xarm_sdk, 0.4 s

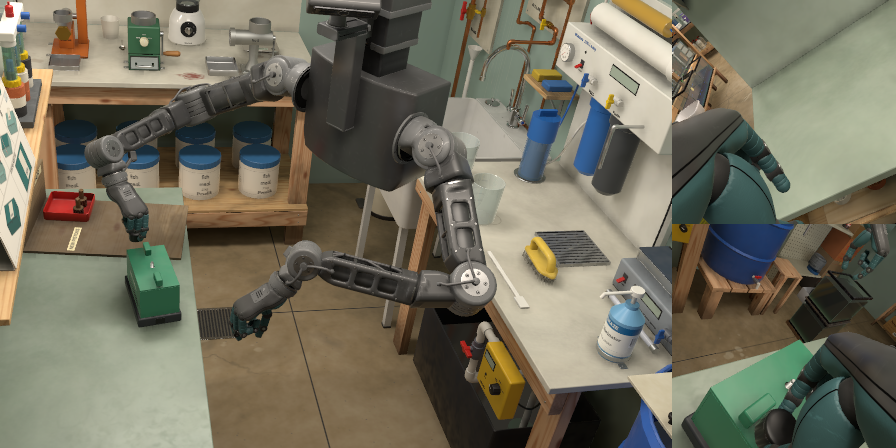R 454 -340 169, -1 0 -100, 1 100 0, 16, tips 15 25 124, 15 66 125, 7 45 63, -10 42 56. L 503 150 190, 1 0 -100, -90 44 -1, 16, tips 15 -25 124, 16 -68 125, 6 -43 74, -10 -40 66. Base. Camera 1422 1078 1342, -66 -52 -54, -68 73 12
right.set_servo_cartesian([453.6, -339.6, 168.8, -179.7, -0.4, 179.6])
right.set_gripper_position(138)
right.move_thumb(15.2, 25.1, 124.0)
right.move_index(15.1, 66.3, 125.0)
right.move_middle(6.9, 45.0, 62.6)
right.move_ring(-9.9, 42.3, 56.0)
left.set_servo_cartesian([503.3, 150.3, 189.6, -179.7, 0.2, -115.9])
left.set_gripper_position(137)
left.move_thumb(15.1, -25.1, 124.0)
left.move_index(15.6, -68.3, 125.2)
left.move_middle(6.3, -43.0, 73.8)
left.move_ring(-9.9, -40.2, 65.7)
base.move(0.0, 0.0, 0.0)

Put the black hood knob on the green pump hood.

right.set_servo_cartesian([460.2, -291.8, 168.1, -180.2, -0.5, 215.6])
right.set_gripper_position(4)
right.move_thumb(16.1, 41.6, 119.5)
right.move_index(17.7, 49.1, 119.9)
right.move_middle(6.9, 44.5, 63.3)
right.move_ring(-9.9, 42.0, 56.5)
left.set_servo_cartesian([503.3, 150.5, 189.6, -179.6, 0.1, -115.9])
left.set_gripper_position(139)
left.move_thumb(15.2, -25.2, 124.0)
left.move_index(15.4, -67.9, 125.2)
left.move_middle(6.2, -43.1, 74.0)
left.move_ring(-9.9, -40.2, 65.8)
base.move(0.0, -0.1, 0.0)
